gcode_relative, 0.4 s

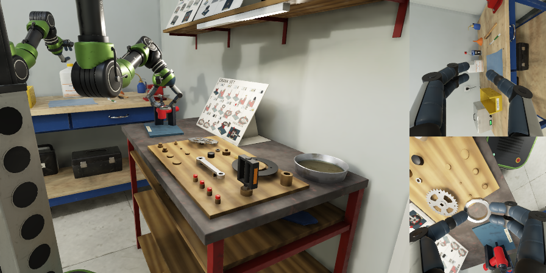R 412 -244 1029, -2 -2 -100, -28 96 -1, 34, tips 0 -25 129, 12 26 131, -12 26 131. L 610 413 1241, 89 33 -30, -29 -10 -95, 30, tips 0 24 145, 12 -23 146, -12 -23 146. Base. Camera -504 -705 1223, 91 29 -30, 31 -95 1

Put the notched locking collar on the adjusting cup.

T1 G91 G1 X52.5 Y38.6 Z13.6 A-0.1 B0.0 C16.6 S19.0
T2 G91 G1 X0.0 Y0.0 Z0.0 A0.0 B0.0 C0.0 S30.2
